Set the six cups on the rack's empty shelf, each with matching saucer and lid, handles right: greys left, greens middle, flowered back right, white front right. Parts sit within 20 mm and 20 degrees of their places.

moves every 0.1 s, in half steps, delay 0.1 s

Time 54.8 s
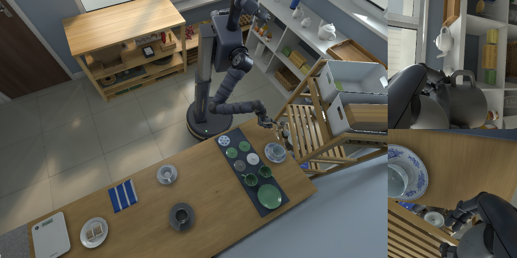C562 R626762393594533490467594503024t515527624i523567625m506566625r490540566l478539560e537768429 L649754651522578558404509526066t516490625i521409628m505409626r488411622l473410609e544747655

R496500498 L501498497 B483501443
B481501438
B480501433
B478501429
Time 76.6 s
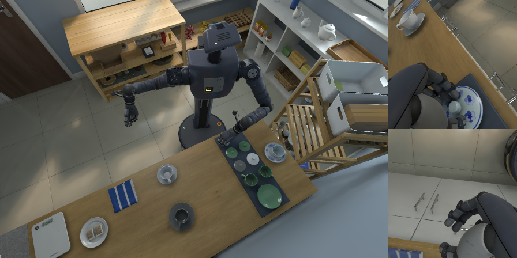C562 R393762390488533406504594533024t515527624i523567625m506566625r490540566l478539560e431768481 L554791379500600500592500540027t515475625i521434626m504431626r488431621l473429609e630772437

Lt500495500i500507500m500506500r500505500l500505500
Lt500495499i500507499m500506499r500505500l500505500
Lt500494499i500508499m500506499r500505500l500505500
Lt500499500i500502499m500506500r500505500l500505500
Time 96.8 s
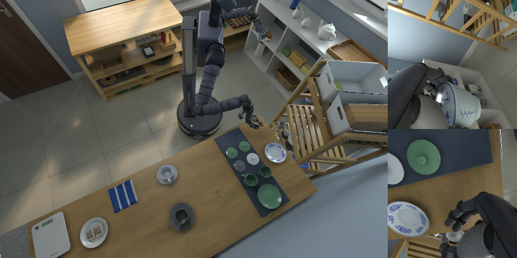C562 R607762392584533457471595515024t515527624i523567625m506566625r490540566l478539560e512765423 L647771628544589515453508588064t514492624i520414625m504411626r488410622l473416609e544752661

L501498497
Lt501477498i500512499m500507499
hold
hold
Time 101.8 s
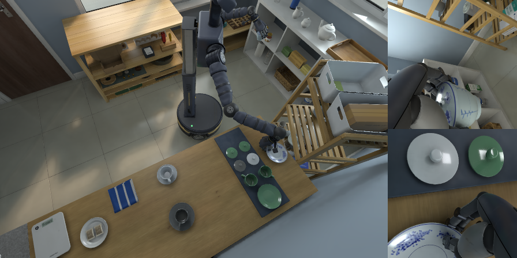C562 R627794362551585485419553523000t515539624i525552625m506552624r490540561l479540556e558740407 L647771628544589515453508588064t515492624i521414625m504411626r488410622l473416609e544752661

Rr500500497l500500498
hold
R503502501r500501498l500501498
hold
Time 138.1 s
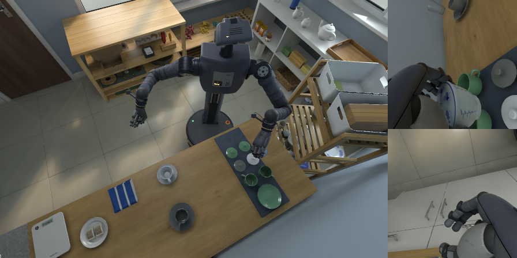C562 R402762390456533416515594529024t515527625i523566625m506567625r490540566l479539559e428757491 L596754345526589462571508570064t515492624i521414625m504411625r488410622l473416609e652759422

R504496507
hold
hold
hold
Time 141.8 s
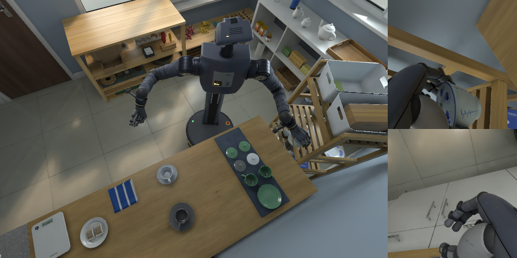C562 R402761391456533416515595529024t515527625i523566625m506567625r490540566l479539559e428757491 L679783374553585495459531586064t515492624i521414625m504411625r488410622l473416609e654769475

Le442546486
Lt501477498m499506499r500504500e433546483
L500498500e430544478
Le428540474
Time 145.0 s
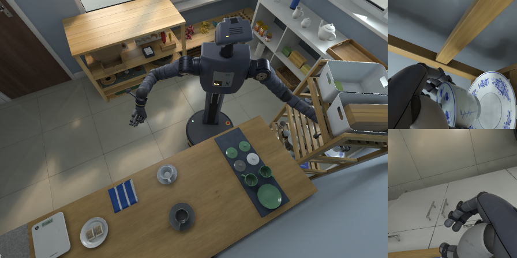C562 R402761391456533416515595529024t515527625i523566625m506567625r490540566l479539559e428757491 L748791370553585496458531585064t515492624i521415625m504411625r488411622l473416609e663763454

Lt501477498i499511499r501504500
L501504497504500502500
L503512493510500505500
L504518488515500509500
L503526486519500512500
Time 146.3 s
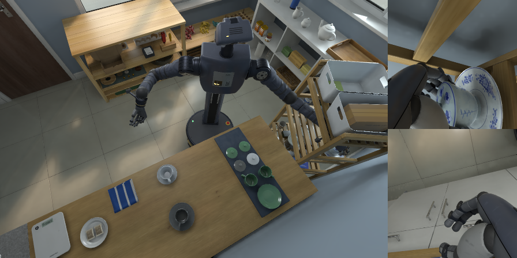C562 R402761391456533416515595529024t515527625i523566625m506567625r490540566l479539559e428757491 L748799367546588509456514589064t516492624i521414625m504411625r488411622l473416609e666758446

Lt499489500i499506500m500503500r501502500
Lt500501500i500501500m500501500r500501500
Lt500501500i500498500m500498500r500498500l500498500
Lt500502500i500497500m500497500r500497500l501499500
Lt500502500i500496500m500496500r500496500l500496500
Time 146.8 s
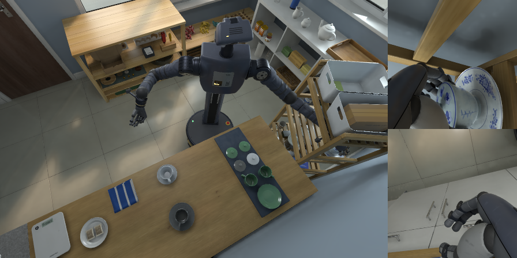C562 R402761391456533416515595529024t515527625i523566625m506567625r490540566l479539559e428757491 L748799367546588509456514589069t516495624i521412625m504409625r488409622l473414609e666758446

Lt500508500i500492500m500493500r500493500l500494499
Lt500515500i500488501m500487500r500486500l500488496
Lt500512500i500492501m500490500r500490500l500487495
Li500494500m500495500r500496500l500491496
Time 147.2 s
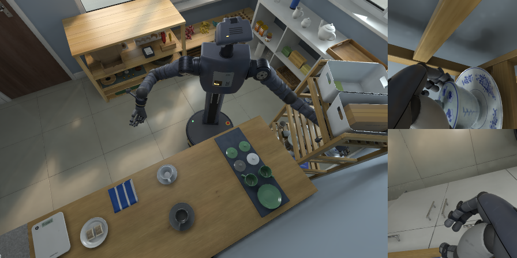C562 R402761391456533416515595529024t515527625i523566625m506567625r490540566l479539559e428757491 L748799367546588509456514589095t515508624i521399626m504397626r488396622l473403606e666758446

Ll499495498
hold
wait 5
L497496499
L491490496496500498500
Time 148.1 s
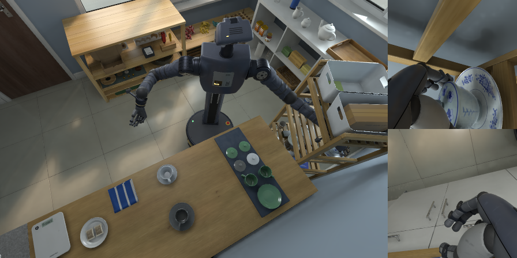C562 R402761391456533416515595529024t515527625i523566625m506567625r490540566l479539559e428757491 L748799367546588509456514589096t515509624i521399626m504397625r488396622l472400604e666758446

L481484493487500494500
L471476492479500489500
L451478497480500491500
L427486503487500494500
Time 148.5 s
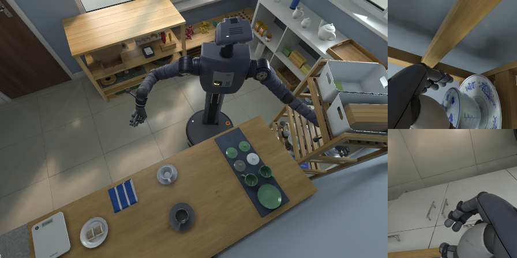C562 R402761391456533416515595529024t515527625i523566625m506567625r490540566l479539559e428757491 L743794366551586499457526586096t515509624i521399626m504397625r488396622l472400604e661765452

L407492506493500497500
L395498506
L390500505
L388498506
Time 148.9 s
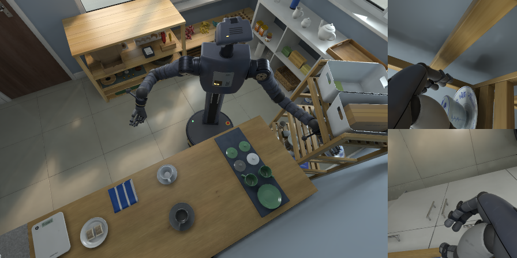C562 R402761391456533416515595529024t515527625i523566625m506567625r490540566l479539559e428757491 L722793367553585495458531585096t515509624i521399626m504397625r488397622l472400604e649775460

L389492507
L390482505
L392476504
L393472505
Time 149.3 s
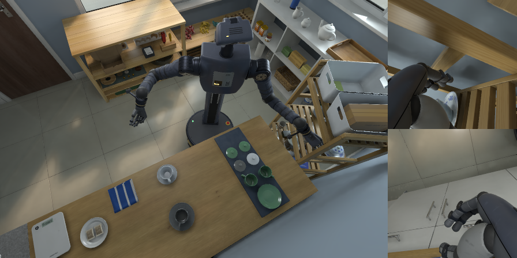C562 R402761391456533416515595529024t515527625i523566625m506567625r490540566l479539559e428757491 L698790368553585495458531585096t515509624i521399626m504397625r488397622l472400604e636782463

L404474505
L427480503
L453488501
L481496500
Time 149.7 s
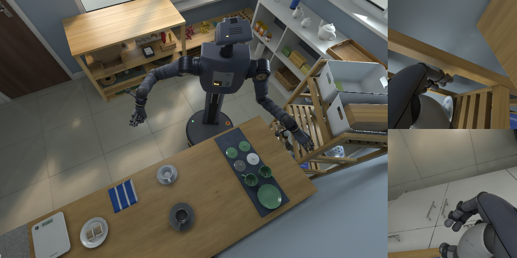C562 R402762391456533416515595529024t515527625i523566625m506567625r490540566l479539559e428757491 L680785369553585495458531585096t515509624i521399626m504397625r488397622l472400604e630785463

hold
hold
hold
L491488501502508499500t500491501i500505500m500508500r500508500l500507503
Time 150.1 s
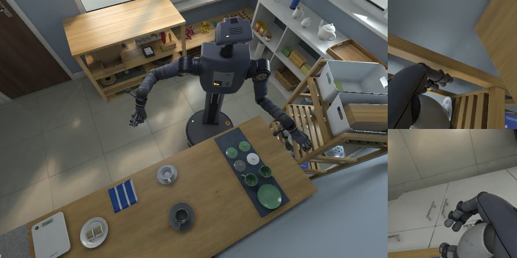C562 R402761391456533416515595529024t515527625i523566625m506567625r490540566l479539559e428757491 L678784369552585495458531585096t515509624i521399626m504397625r488397622l472400604e629786463

L481474500504516500500t500487501i500509500m500511500r500511500l500511505
L471464499508526502500t499488500i500507499m500511500r500511500l500512504
L461460498509532504500t499491499i500504498m500512500r500511500l500513501
L450470496510534505500t500491499i500506499m500512500r500511500l500511500
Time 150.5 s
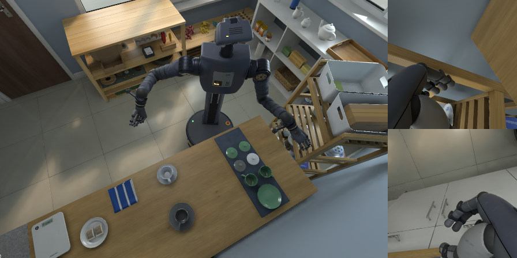C562 R402761391456533416515595529024t515527625i523566625m506567625r490540566l479539559e428757491 L673778369551586491471527592072t515496625i521408626m504408626r488408622l472413610e635783464

L442486494510534505500t500489500i500511500m500512500r500511500l500508499
L435496493510534505500t500489500i500512500m500511500r500511500l500503500
L435498493510534505500t500496500i500511500m500505500r500505500
L435498493510536505500t500498500i500505500m500504500r500504500
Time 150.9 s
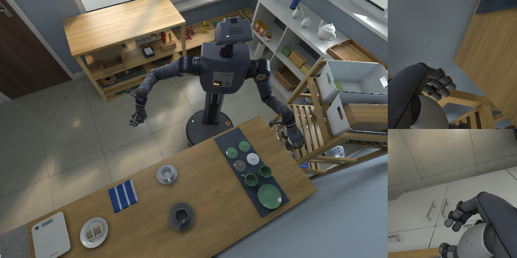C562 R402762391456533416515595529024t515527625i523566625m506567625r490540566l479539559e428757491 L661775368546588486492519598050t515485624i521418626m504422626r488421622l472423609e639781464

L434500492510536505500t500501500i500501500m500501500
L434500492510534505500t500494499i500502499m500503499
L435498493510534505500t500497500i500502500m500501500
L435498493509534504500t500495500i500504500m500502500
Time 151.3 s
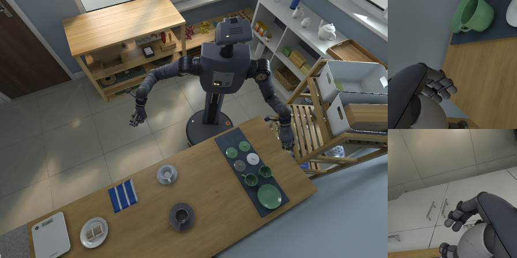C562 R402761391456533416515595529024t515527625i523566625m506567625r490540566l479539559e428757491 L644775366537591482521511597041t515481624i521425625m504426625r488425622l473423609e645778461

L436500492509534504500t501489498i500507499m500503499
L435500491510534505500t500501500i501500500m500499500
L435500491512534504500i500498500
L435500491510534505500
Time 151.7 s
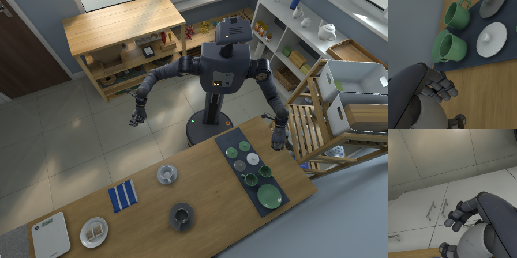C562 R402761391456533416515595529024t515527625i523566625m506567625r490540566l479539559e428757491 L631775364531593480543505590030t516474623i521429625m504428625r488425622l473423609e647776456

L435498493510534505500
L435498493510536505500
L434500492510536505500
L434500492510534505500
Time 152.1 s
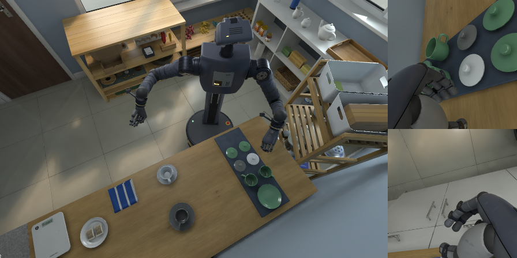C562 R402761391456533416515595529024t515527625i523566625m506567625r490540566l479539559e428757491 L614775362522596481568499573040t515481624i521426625m504426625r488425622l473423609e648774444

L435500491510534505500e482498448
L435500491510534505500e476500446
L434498492510534505500e475496448
L434498492510534505500e472494447
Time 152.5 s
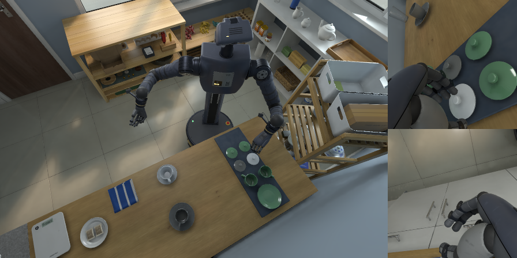C562 R402762391456533416515595529024t515527625i523566625m506567625r490540566l479539559e428757491 L599775360514598484585496552040t515481624i521426625m504426625r488425622l473423609e644773432

L434500492510534505500e467494447
L434500492509534504500
L434500492509534504500
L435500491510534505500
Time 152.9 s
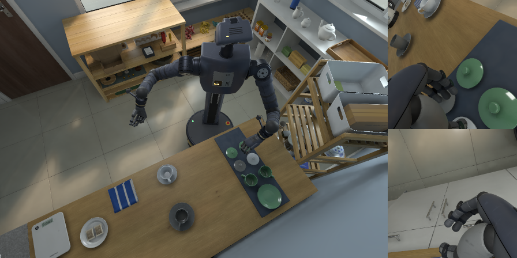C562 R402761391456533416515595529024t515527625i523566625m506567625r490540566l479539559e428757491 L584775359508599489596496528040t515481624i521426625m504426625r488425622l473423609e636771420

L437502490510534505500e469482451
L443510491510534505500e480478456
L451520493510534505500e478484464
L464522494508528505500
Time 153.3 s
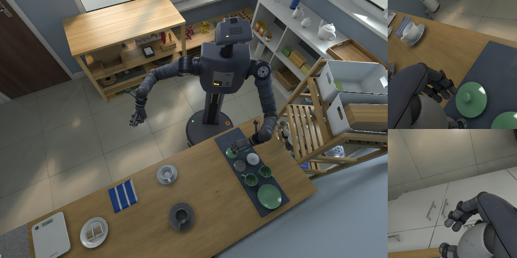C562 R402762391456533416515595529024t515527625i523566625m506567625r490540566l479539559e428757491 L570777357502600497600498501040t515481624i521426625m504426625r488425622l473423609e630768410

L476518496507518503500
L489510497503508501500
hold
L501498502
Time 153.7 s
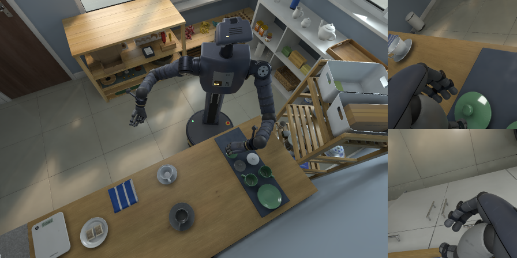C562 R402762391456533416515595529024t515527625i523566625m506567625r490540566l479539559e428757491 L566780356501600500599499489040t515481624i521426625m504426625r488425622l473423609e627767408

hold
L500502500
L500510500
L499520503
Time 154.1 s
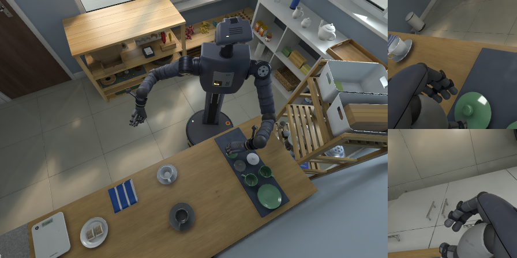C562 R402761391456533416515595529024t515527625i523566625m506567625r490540566l479539559e428757491 L566780356501600500599499489040t515481624i521426625m504426625r488425622l473423609e628767408

L500534504
L500542504499500503500
L502536503
L502526503
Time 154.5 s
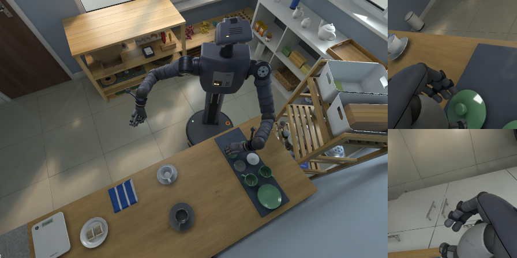C562 R402761391456533416515595529024t515527625i523566625m506567625r490540566l479539559e428757491 L566788357500600500599501489040t515481624i521426625m504426625r488425622l473423609e628770413

hold
L500504500
L500500500
hold
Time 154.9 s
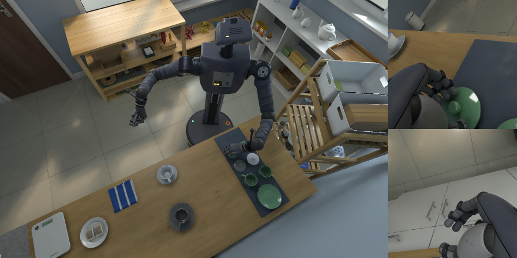C562 R402762391456533416515595529024t515527625i523566625m506567625r490540566l479539559e428757491 L566791357499600500599501489040t515481624i521426625m504426625r488425622l473423609e628771413

Lt500496500i500503500m500504500r500505500l500503500
Lt500495500i500504500m500505500l500504500
Li500504500m500505500r500506500l500504500
Lt500496500i500504500m500505500r500506500l500504500
Lt500497500i500504500m500505500r500506500l500505500
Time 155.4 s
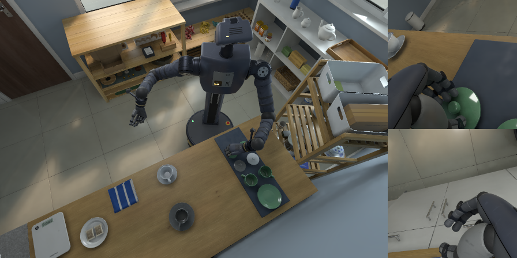C562 R402762391456533416515595529024t515527625i523566625m506567625r490540566l479539559e428757491 L566791357499600500599501489030t515476624i521430625m504431625r488431622l472427609e628771413

Lt500497500i500504500m500505500r500506500l500505500
Lt500496500i500504500m500505500r500506500l500505500
Lt500496500i500504500m500505500r500506500l500505500
Lt500496500i500504500m500505500r500506500l500505500
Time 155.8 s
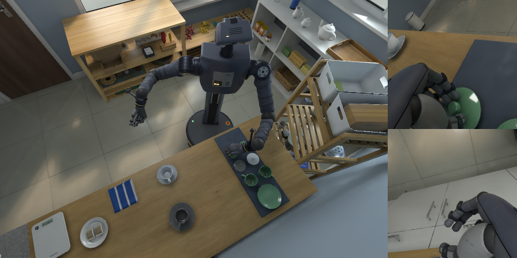C562 R402762391456533416515595529024t515527625i523566625m506567625r490540566l479539559e428757491 L566791357499600500599501489019t515471624i521436625m504438625r488439622l472434609e628771413

Lt500496500i500504500m500505500r500506500l500506500
Lt500496500i500504500m500505500r500506500l500506500
Lt500501500i500504500m500501500r500506500l500506500
Li500504500l500506500
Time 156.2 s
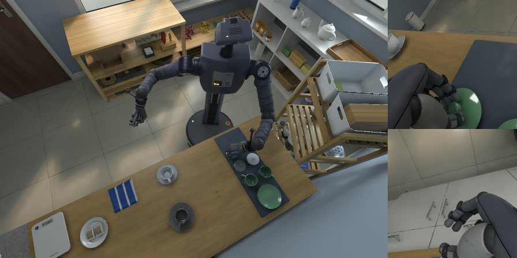C562 R402761391456533416515595529024t515527625i523566625m506567625r490540566l479539559e428757491 L566790357499600500599501489014t515470625i521440625m504441626r488446622l472441609e628771413

Li500505500l500506500
Lt500497500i501500500m500501500r500499499l501502500
Lt500492498i500502499m500503499
Lt501487497i500505498m500504499
Lt501486496i499506498m500505498
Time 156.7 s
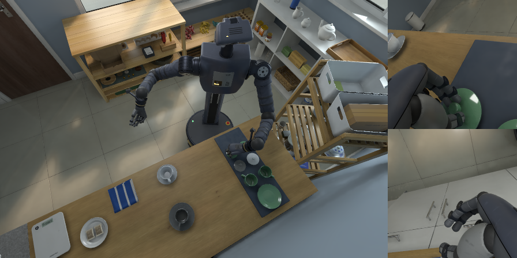C562 R402761391456533416515595529024t515527625i523566625m506567625r490540566l479539559e428757491 L566791358499600500599501489012t515469624i521443625m504441626r488447621l473445610e628771413

Li499507498m500506498
Lt500489497i499506498r500501500l500501500
Lt500490497i500505498m501505498
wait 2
L500482500
L501462497
L506440482499494498500
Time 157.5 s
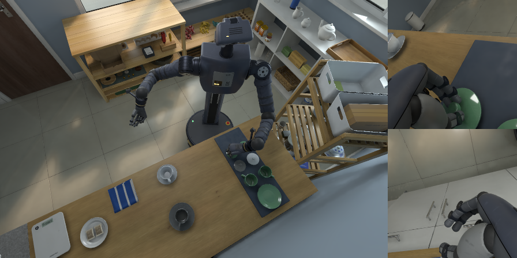C562 R402762391456533416515595529024t515527625i523566625m506567625r490540566l479539559e428757491 L566789358499600500599501489010t515468624i521443625m504442626r488448621l473446610e628770413

L512428467501486497500
L521426450500476500500t501488497m500506498
L527430434500468500500t501486496i499506498m500506497
L531442422500466500500
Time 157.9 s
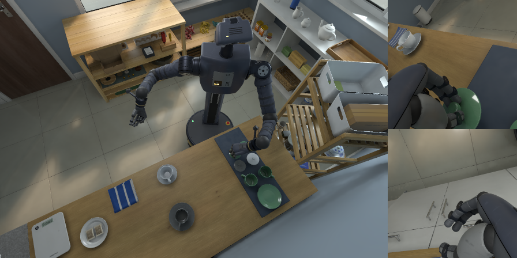C562 R402762391456533416515595529024t515527625i523566625m506567625r490540566l479539559e428757491 L569773349500600500600500503010t516468624i521443625m504441626r488448621l473446610e628762403

L533458416500466500500i499507498m500507497
L535478412500466500500
L539492407497466499500m501507497
L538500406497466499500
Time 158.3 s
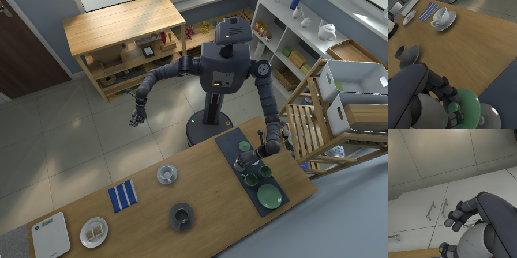C562 R402761391456533416515595529024t515527625i523566625m506567625r490540566l479539559e428757491 L576765332500600501597500526010t516467624i521443625m503442626r488448621l473446610e627755397

L536502410498466501500
L534502415499466498500
L531502422499468498500
L525504438497474499500
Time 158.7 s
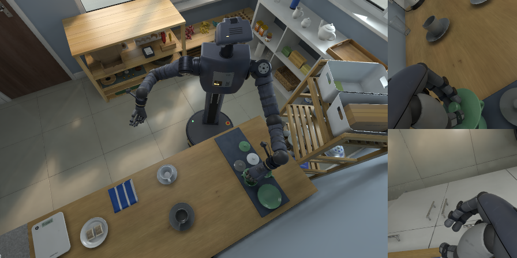C562 R402761391456533416515595529024t515527625i523566625m506567625r490540566l479539559e428757491 L584765312500600501587499550010t516467624i521443625m504442626r488448621l473446610e625747391

L518504456497480499500
L510502478
hold
hold
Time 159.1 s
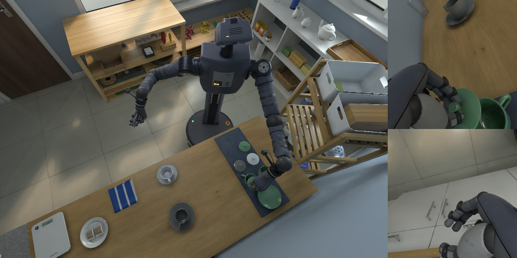C562 R402762391456533416515595529024t515527625i523566625m506567625r490540566l479539559e428757491 L588766302500600501578500562010t516467624i521443625m504442626r488448621l473446610e622742388

hold
L499506510
L499516522
L501526532500498500500
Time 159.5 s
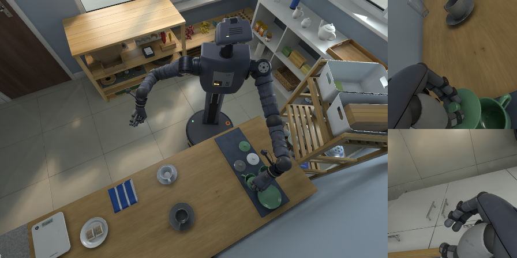C562 R402762391456533416515595529024t515527625i523566625m506567625r490540566l479539559e428757491 L588767303500600500578500562010t516467624i521443625m504442626r488448621l473446610e623743388

L502530534
L501532525
L500530512
L500522504
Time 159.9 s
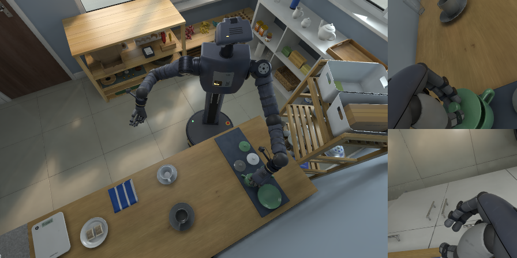C562 R402761391456533416515595529024t515527625i523566625m506567625r490540566l479539559e428757491 L588773309500600500578500563010t516467624i521443625m504442626r488448621l473446610e626751394

L499514503t499487496
L500506500
hold
hold
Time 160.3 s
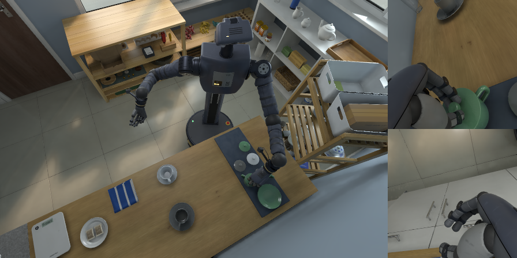C562 R402761391456533416515595529024t515527625i523566625m506567625r490540566l479539559e428757491 L588776310500600500578500563010t516467624i521443625m504442626r488448621l473446610e626753395

hold
Lt500493498i500503499m500504498
Lt500499500i500500501m500501500
Lt500501500i500498500m500498500r500498500l500498500
Lt500502500i500497500m500497500r500497500l500497500
Lt500503500i500496500m500496500r500495500l500495500
Lt500508500i500490500m500491500r500488500l500492500
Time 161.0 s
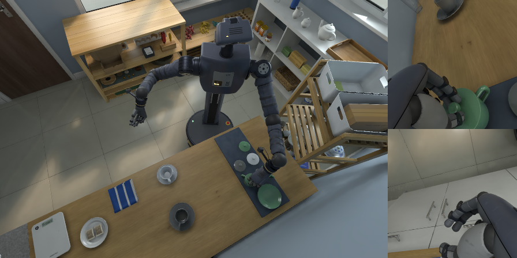C562 R402762391456533416515595529024t515527625i523566625m506567625r490540566l479539559e428757491 L588776310500600500578500563014t516470625i521442626m504440626r488447621l473445610e626753395

Lt500512500i500485500m500488499r500484500l500481500
Lt500509500m501485499l500484500
Lt500504500m500492500r500489500l500488499
Lm500498501
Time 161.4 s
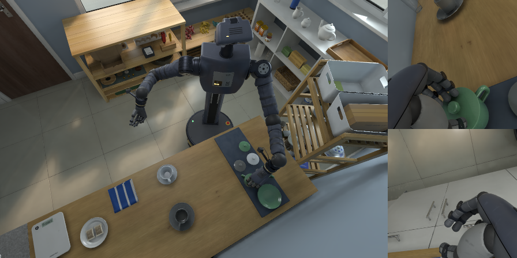C562 R402762391456533416515595529024t515527625i523566625m506567625r490540566l479539559e428757491 L588777310500600500578500563040t515481625i521426626m504425625r488430621l473426610e626753395

hold
Ll500499500
hold
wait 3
L500494500
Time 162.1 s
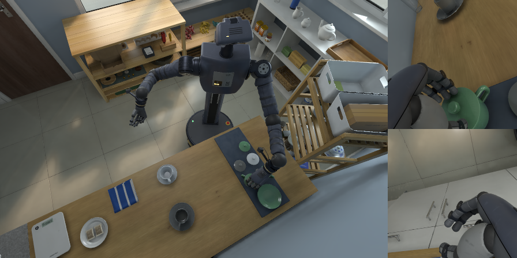C562 R402761391456533416515595529024t515527625i523566625m506567625r490540566l479539559e428757491 L588777310500600500578500563040t515481625i521425626m504425626r488425621l473423609e626753395

L500484500
L514472496497496502500
L535462485493490504500
L560460475491484508500
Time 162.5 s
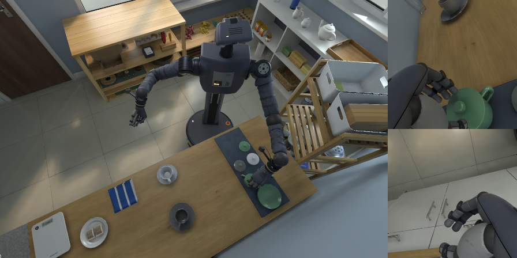C562 R401762391456533416515595529024t515527625i523566625m506567625r490540566l479539559e428757491 L590772309500600498576501565040t515481625i521425626m504425626r488425621l473423609e627752395

L582466466489478509500
L595478460487474510500
L599488458486474511500
L594502458486474511500
